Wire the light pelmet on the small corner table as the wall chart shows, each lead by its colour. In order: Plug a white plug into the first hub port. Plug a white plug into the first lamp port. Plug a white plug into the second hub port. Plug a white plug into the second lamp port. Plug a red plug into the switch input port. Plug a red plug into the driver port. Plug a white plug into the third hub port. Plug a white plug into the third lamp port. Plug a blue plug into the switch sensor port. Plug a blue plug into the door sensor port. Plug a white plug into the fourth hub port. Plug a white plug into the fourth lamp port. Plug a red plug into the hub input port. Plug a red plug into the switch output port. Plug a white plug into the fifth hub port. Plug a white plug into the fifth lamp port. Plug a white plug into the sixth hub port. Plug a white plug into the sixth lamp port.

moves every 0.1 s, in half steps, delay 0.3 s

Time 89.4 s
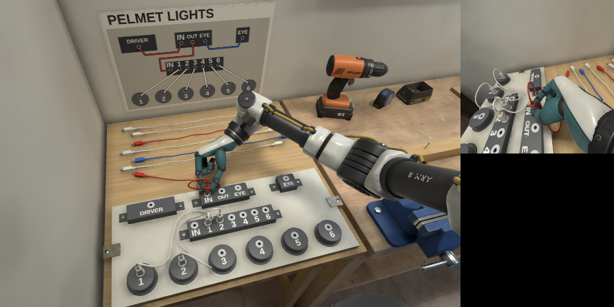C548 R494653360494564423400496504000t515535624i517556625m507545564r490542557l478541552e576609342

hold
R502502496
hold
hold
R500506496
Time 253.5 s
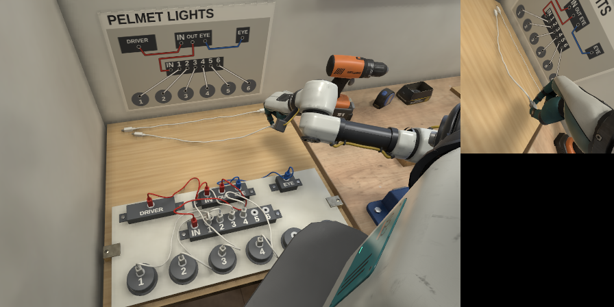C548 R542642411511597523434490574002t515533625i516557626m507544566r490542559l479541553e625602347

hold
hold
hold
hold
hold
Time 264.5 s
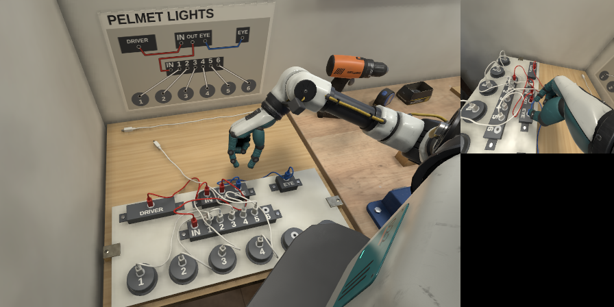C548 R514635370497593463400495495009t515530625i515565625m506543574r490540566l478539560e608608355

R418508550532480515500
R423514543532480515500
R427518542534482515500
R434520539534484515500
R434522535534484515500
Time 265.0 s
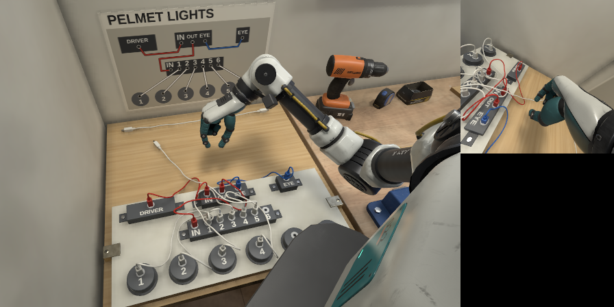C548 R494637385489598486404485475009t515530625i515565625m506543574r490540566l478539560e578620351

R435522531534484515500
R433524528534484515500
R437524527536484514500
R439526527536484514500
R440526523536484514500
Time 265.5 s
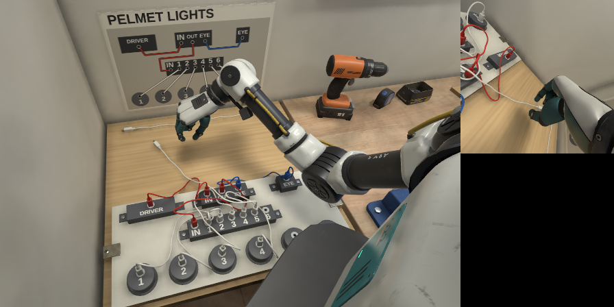C548 R477643395476597511411483457009t515530625i515565625m506543574r490540566l478539560e559621346

R442528522534484515500
R444526520534484513500
R453524517532486513500
R460518512529488510500
R471516508523492509500
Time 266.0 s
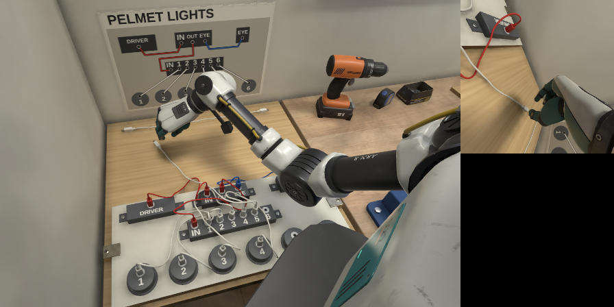C548 R463650402464588532420488442009t515530625i515565625m506543574r490540566l478539560e549619344

R479508505515494506500
R490506502510496503500
R494500499
hold
hold
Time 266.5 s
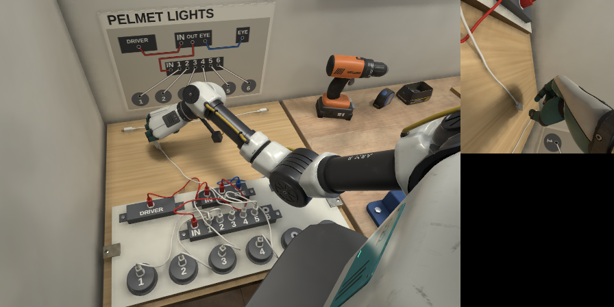C548 R454654406455577545426495433009t515530625i515565625m506543574r490540566l478539560e544618342

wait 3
R505496495
hold
hold
R500494498
hold
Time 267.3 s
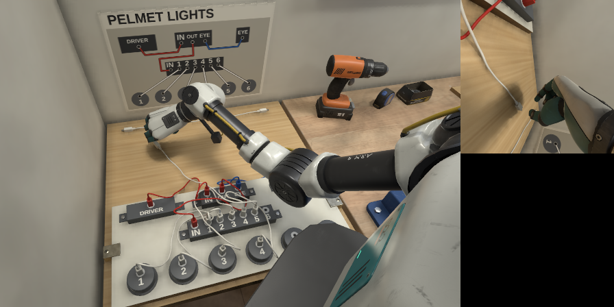C548 R454655406454577545426495433009t515530625i515565625m506543574r490540566l478539560e543618342

hold
R498514502
R495530503
R495544503
R496542501
R498534500502500500500
R500522498
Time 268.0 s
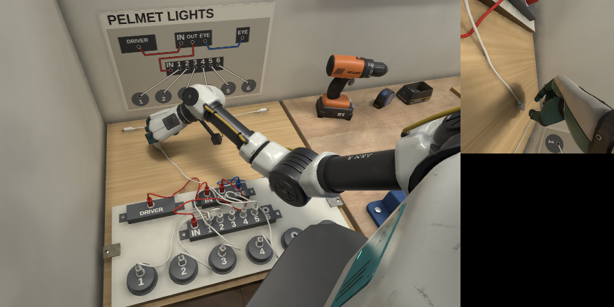C548 R454658406454577545426495433009t515530625i515565625m506543574r490540566l478539560e543617342

hold
R501500496
hold
hold
R500498498t500506500i500496501
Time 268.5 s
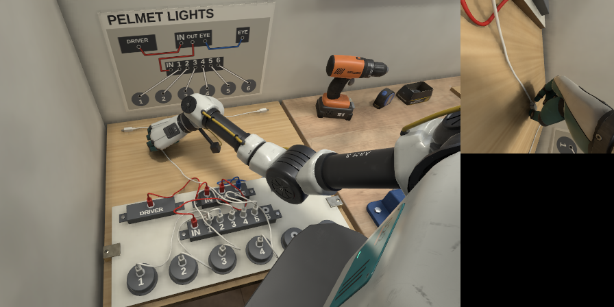C548 R453666407454576546426496433009t515530625i515565625m506543574r490540566l478539560e542616343

R498500500
Rt500506500i501495500
Rt501506499i501492499
Rt501506500
Rt501504499i500497499
Rt502508497i501493497m500500499r500500499l501500498
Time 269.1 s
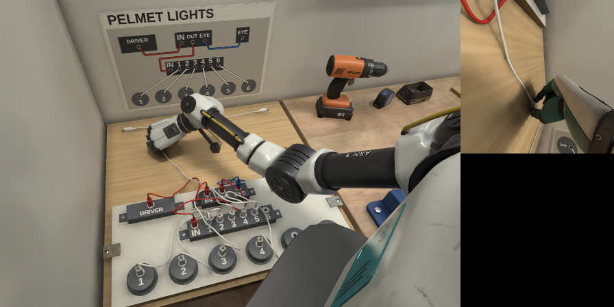C548 R453666407454576546426496433002t514535625i515561626m506543574r490540566l478539560e541616343

Rt502513495i502489496m500500497r500500497
Rt502509497i501492497l501500497
Rt502506498i501495498m500500497r500500497
R500486498500500502500m500500497r500500497l500500497
R500464498i501495499m500500497
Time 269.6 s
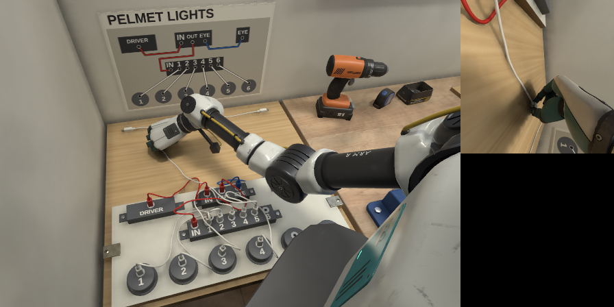C548 R453666407454576546426496433000t514536624i516558625m506543573r490540565l479539559e541616343

R522450503493496505500m500500497r500501498l500501498
R562452507486492510500
R598464509480488511500i501493498l500501499
R613474503476486509500t501507498i501492497m500501499r499501499
R616476495475488504500t501508498i501491497m500501498r500501498l500501499
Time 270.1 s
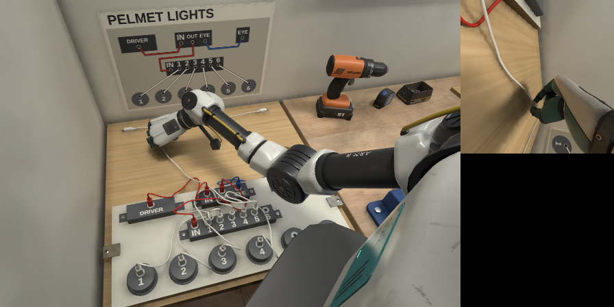C548 R453661407453576544426493433000t515536624i516559626m507544568r490540560l479539555e543616344

R611476486476490498500t501510497i501491497m500500497r500501498l500501498
R607468476475494492500t501511497i501490497m500500497r500501498
R602462467474496486500t502512496i502489496r500501498l500501498
R593458457474496482500
R589452449473498476500
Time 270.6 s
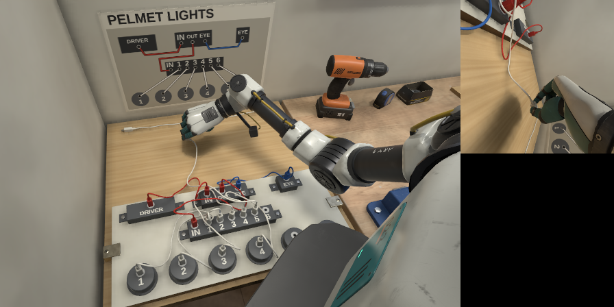C548 R479655407446580525433477429000t515536624i516558625m507544565r490542558l478541553e569618352

R580450439474500472500t501512496m500501499
R571450430474502468500
R564454425474502468500
R558458422474502468500
R554462421474504468500
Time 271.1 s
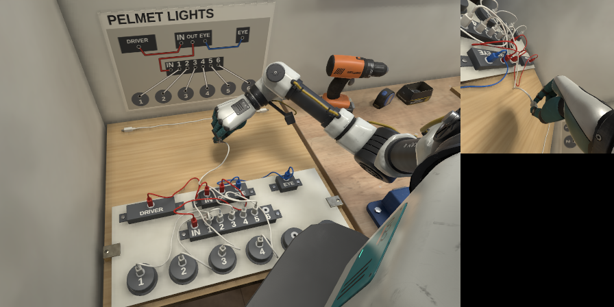C548 R505644394462592504429474434000t514537624i516559625m507545563r490543556l478542551e598611357

R555466419472504468500
R553472417472504470500
R553480415472504470500
R551488415472504472500
R551494415472504472500
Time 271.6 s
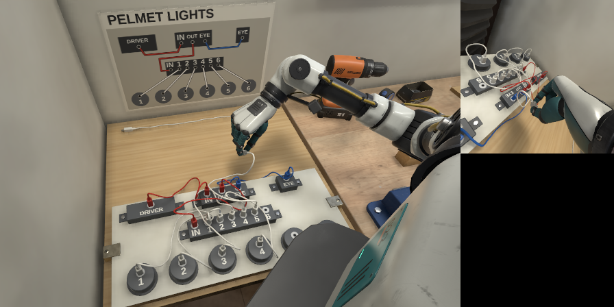C548 R519636376486598486422480441000t514537624i516559625m507546563r490543556l478542551e611601360

R551500417470506473500
R551504419470506473500
R548508424469506475500t502510497i501490497r499501499
R545512428469508475500t502511496i501488496
R544516434469512475500t501508498i501492498
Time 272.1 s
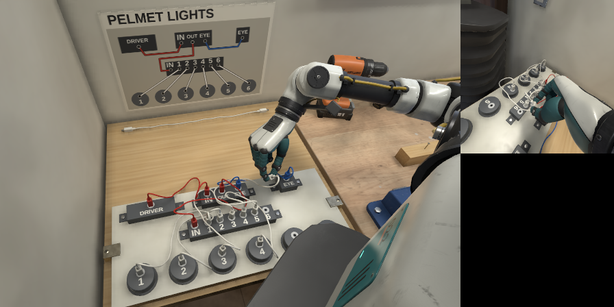C548 R533634354509593463416487448000t514537624i516559625m507546563r490543556l478542551e623584363

R541522441469514477500t501507498i501493498
R531528454472518482500t501505499i501494499m500499502r500499501l501499501
R518534474478522487500i501494498m500499503r500499502l501499502
R508536487483524489500r500499503l501499502
R503532496489522492500t501506498i501493498m500500502
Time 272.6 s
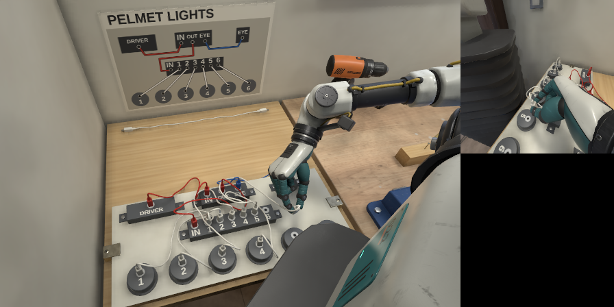C548 R546637336522576439409493458001t514537624i516559626m507545563r490543556l478542551e627571365

R498524500495516495500
R498516502498510498500
hold
hold
hold
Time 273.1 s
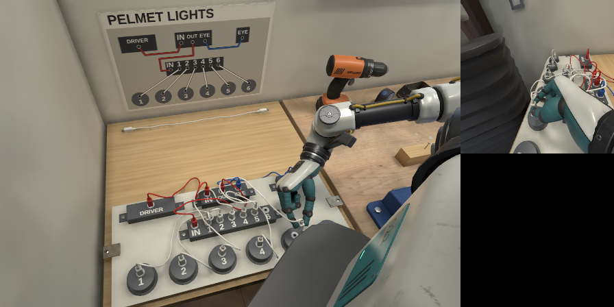C548 R549645332516565426403496476000t515536624i516559626m507544566r490542559l479541553e631576360

hold
hold
hold
R494500501
hold
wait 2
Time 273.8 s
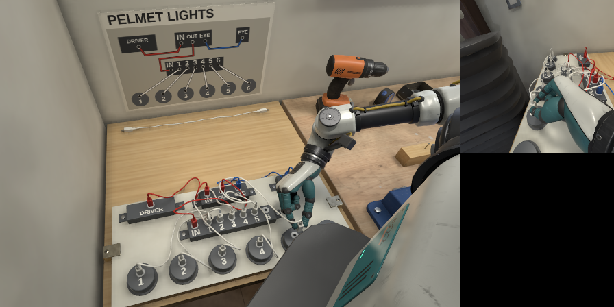C548 R548646332514565425403496478001t515536624i516559626m507544566r490542559l479541553e631577359

R498510500498500500500
R498522500
R498528500
R498524500
R498516500500500498500
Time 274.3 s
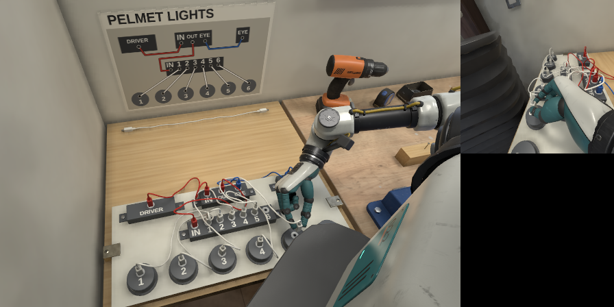C548 R548647333514564425403496478001t515536624i516559626m507544566r490542559l479541553e631580358

R498510500
hold
hold
R498500500t500507498i501492497
Rt500508498i501491497m500500499
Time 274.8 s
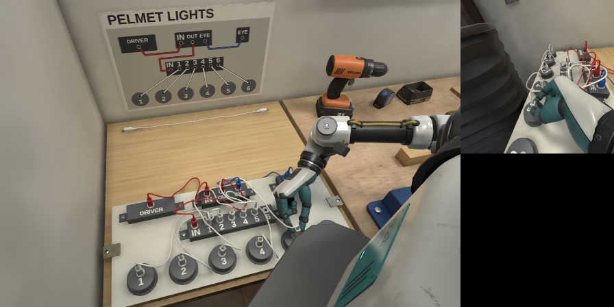C548 R548652333514564424402496478000t515536624i516559626m507544566r490542559l479541553e632590351

Rt501510497i502490497m500500498r500501499l500500499
Rt501511497i502489497r500501498
Rt501519493i503482493
Rt503528488i505473487
R498500498t503530487i505471486m500500499l500501499
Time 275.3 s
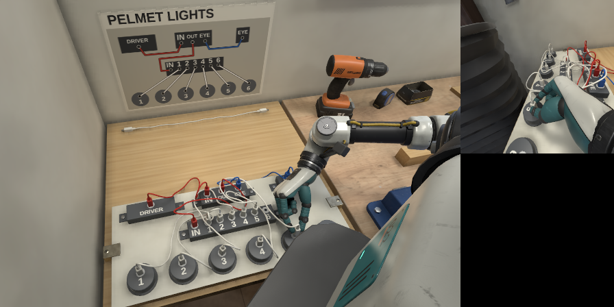C548 R548652333515564425402496478000t515536624i516559626m507545565r490542558l478541553e632591351

R498502498t504530486r500500499
R498504498t503529486
R498506498
hold
hold
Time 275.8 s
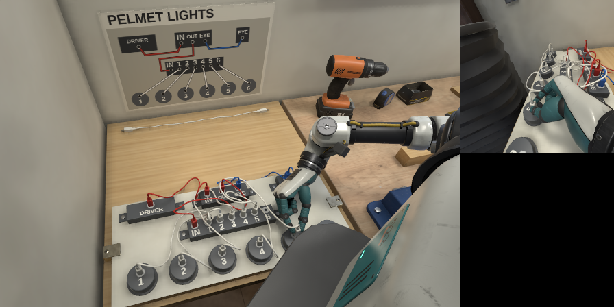C548 R548652333515564425402496478000t515538624i517558626m507545564r490543557l478542551e632591350

hold
R498506500
R498510500
R500514500
R500514500
R502514498
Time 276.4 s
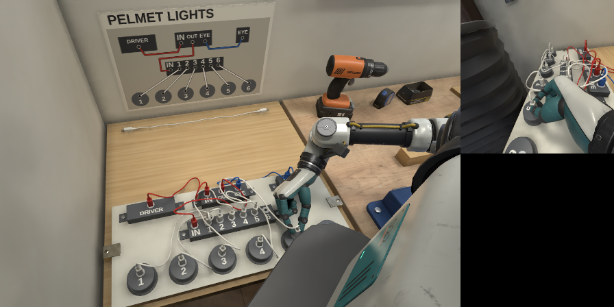C548 R548653333515564425402496478000t516538624i517559626m507545564r490543556l478542551e632592349

R502512498
R502510498
hold
hold
R497504495t500514495i501484494
